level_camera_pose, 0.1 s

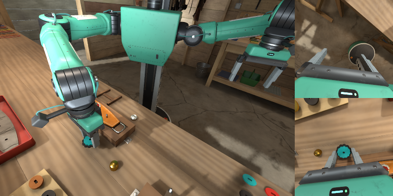R -153 381 267, 0 100 0, -78 0 62, 49. L 397 214 433, 0 100 0, -96 0 27, 110. Base. Camera 430, 5 60 80, 100 -8 0
R462595317500600500422500562049 L599554358500600500404500527110 B500500500

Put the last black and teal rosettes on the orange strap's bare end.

R463586324500600500422500562044
